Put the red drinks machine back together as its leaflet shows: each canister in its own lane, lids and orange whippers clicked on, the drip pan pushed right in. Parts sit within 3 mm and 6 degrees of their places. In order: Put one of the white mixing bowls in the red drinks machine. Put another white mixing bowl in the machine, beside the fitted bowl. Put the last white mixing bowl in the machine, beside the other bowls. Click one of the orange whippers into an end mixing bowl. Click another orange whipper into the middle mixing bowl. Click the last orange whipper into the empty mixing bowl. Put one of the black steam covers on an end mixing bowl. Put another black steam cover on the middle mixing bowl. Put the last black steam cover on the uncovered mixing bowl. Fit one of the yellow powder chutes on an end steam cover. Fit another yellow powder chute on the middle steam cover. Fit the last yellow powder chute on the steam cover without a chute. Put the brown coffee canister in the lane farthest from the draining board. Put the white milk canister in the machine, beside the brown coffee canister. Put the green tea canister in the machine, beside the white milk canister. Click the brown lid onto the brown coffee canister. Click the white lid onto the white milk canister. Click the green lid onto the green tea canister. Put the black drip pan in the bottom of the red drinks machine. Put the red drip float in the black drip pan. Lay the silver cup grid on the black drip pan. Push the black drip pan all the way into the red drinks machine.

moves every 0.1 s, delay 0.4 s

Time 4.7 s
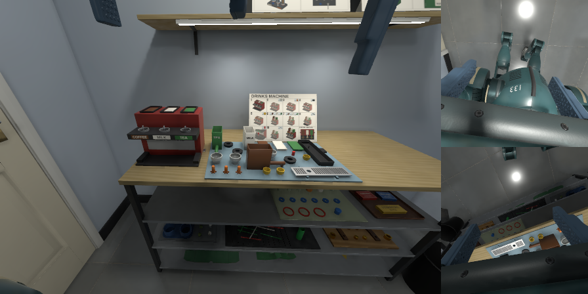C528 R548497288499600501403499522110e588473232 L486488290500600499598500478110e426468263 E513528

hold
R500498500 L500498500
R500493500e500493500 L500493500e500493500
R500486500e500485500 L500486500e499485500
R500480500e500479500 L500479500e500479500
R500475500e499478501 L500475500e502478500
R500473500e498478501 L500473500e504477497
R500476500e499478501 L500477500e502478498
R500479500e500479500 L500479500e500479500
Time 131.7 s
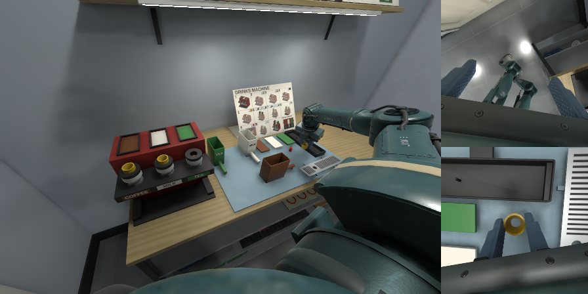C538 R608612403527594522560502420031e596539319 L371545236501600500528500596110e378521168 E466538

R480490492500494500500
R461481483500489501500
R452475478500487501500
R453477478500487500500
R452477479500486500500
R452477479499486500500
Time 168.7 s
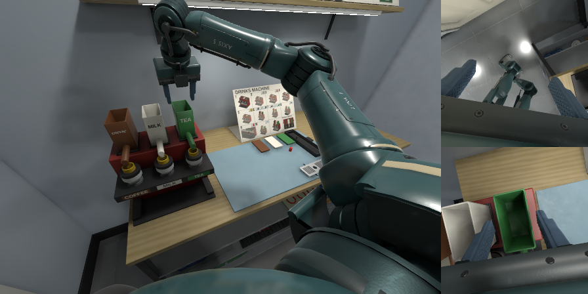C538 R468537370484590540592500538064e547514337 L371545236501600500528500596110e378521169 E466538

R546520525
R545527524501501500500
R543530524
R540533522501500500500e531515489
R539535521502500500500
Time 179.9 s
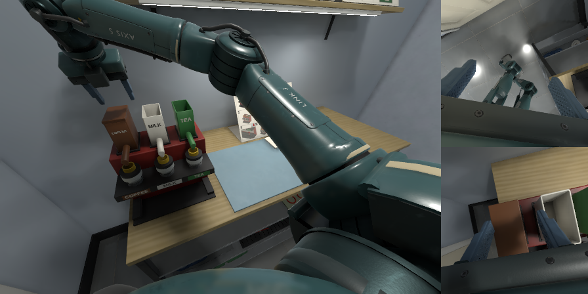C538 R428534358483587546593499537068e509508327 L371544236501600500528500596110e378521169 E466538

R545501534
R545503533501501501500
R545506532501501501500
R545508530
R546511529501500500500
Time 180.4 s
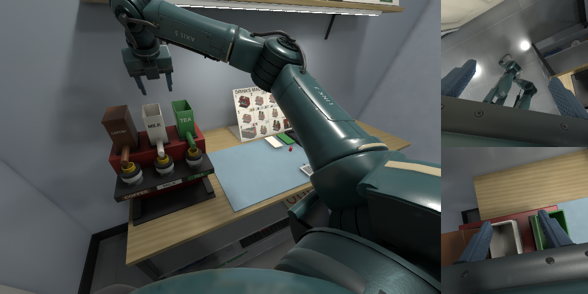C538 R451534376482586548593498537069e531511336 L371544236501600500528500596110e378521169 E466538

R547514527
R547518525501500501500e541513498
R546520523501500501500e539512496
R546523521501500501500
R545525520501500500500
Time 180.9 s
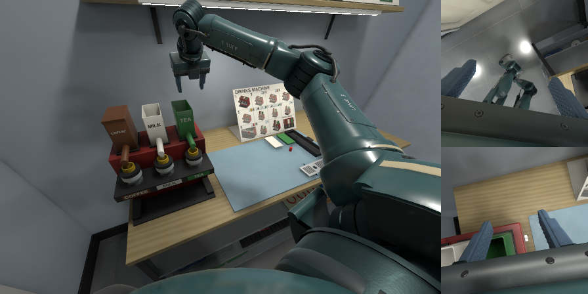C538 R476539392481585550593499537069e551518338 L371544236501600500528500596110e378521169 E466538

R544528517501500500500
R544529515501500500500
R544531514501500501500
R544531514502500501500
R544532513
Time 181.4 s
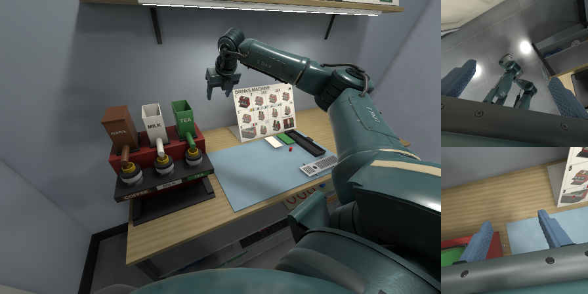C538 R500552403480583552593499537069e571526335 L371544236501600500528500596110e378521169 E466538

R543532513
R543533513501500501500
R543532513
R543531513
R544531513501501500500
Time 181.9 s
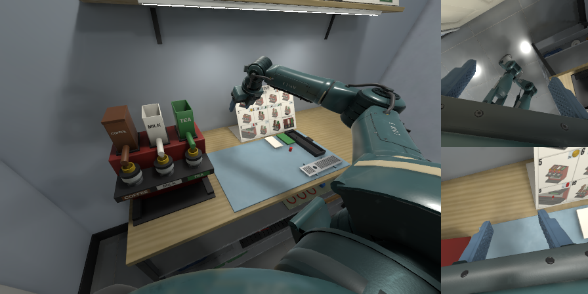C538 R523568411479582553593499537069e586534327 L371544236501600500528500596110e378521169 E466538

R543532513
R543532513501500501500
R543532513
R544532513502500500500
R541531512502500500500
